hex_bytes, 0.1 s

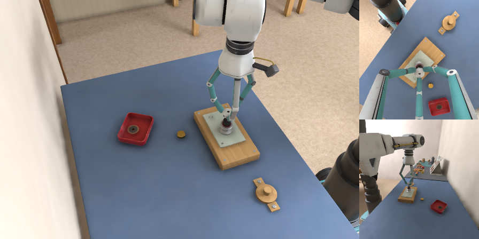R 130 651 611, 0 100 0, -86 0 -51, 23, tips 0 -16 199, 16 9 199, -16 10 199. Camera 759, 0 75 67, 100 0 0

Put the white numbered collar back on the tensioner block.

80080281C800800800F41800800800800800800800800800
